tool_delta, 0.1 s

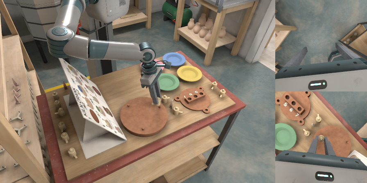R 90 722 677, 23 97 -11, -45 0 -89, 26. L 631 653 1605, 0 100 0, -16 0 -99, 128. Base. Camera 1640, 0 70 71, 100 1 0

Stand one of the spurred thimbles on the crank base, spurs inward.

R509495513500501499490 L500500500 B500500500
